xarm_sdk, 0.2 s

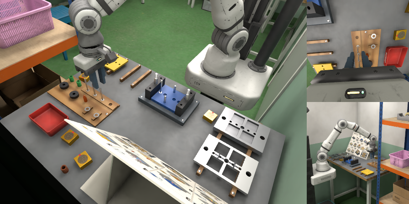R 549 -264 100, 0 0 -100, 100 1 0, 22. Camera 850 153 545, -57 -36 -74, -58 81 6
arm.set_servo_cartesian([548.6, -264.0, 99.7, -179.8, 0.1, 90.6])
arm.set_gripper_position(168)

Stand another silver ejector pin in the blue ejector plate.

arm.set_servo_cartesian([547.9, -263.4, 89.5, -179.9, 0.1, 90.6])
